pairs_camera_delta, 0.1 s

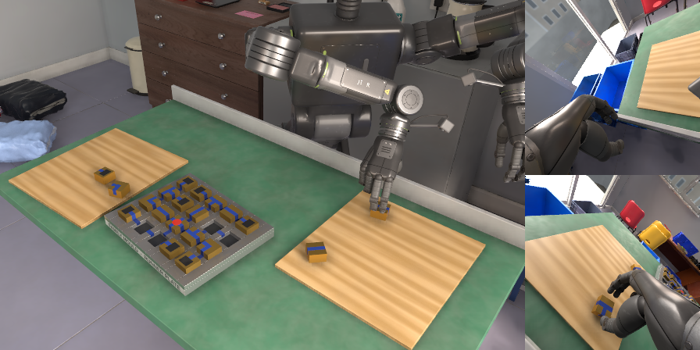R 269 55 1073, 0 82 57, -47 50 -73, 43, tips 15 18 124, 24 76 126, 7 76 125, -10 40 66, -21 39 59. L 515 -13 1015, 0 83 56, -7 -56 82, 38, tips 15 -20 124, 24 -73 126, 6 -73 126, -10 -40 66, -22 -39 60. Base. Camera 704, 0 -82 -57

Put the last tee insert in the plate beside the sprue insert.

R: position x=-1 y=+9 z=+6 rotation rx=+0.0 ry=+0.0 rz=+0.0 grip=+1 thumb thumb_x=+0 thumb_y=-1 thumb_z=+0 index index_x=+0 index_y=+0 index_z=+0 middle middle_x=+0 middle_y=+0 middle_z=+0 ring ring_x=+0 ring_y=+0 ring_z=-1 little little_x=+1 little_y=+0 little_z=+0 | L: position x=+0 y=+0 z=+0 grip=-1 thumb thumb_x=+1 thumb_y=+1 thumb_z=+0 middle middle_x=+0 middle_y=+0 middle_z=+0 ring ring_x=+0 ring_y=+0 ring_z=+0 little little_x=+0 little_y=+0 little_z=+0 | base forward=+0 left=+0 turn_left=+0.0
